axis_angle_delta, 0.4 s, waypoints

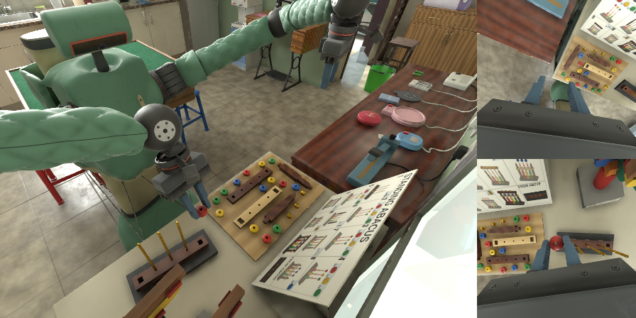R 632 -166 226, 38 -2 -92, -7 -100 0, 27. L 716 331 364, 0 0 -100, 0 -100 0, 44. Camera 877 -355 675, -41 58 -70, 81 58 0

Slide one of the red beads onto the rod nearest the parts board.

right position: -4.0 -4.4 0.2; rotation: 0.00 0.03 -1.00 14.6; gripper: 0.1
left position: 0.0 0.0 0.0; rotation: 0.58 0.77 0.26 0.2
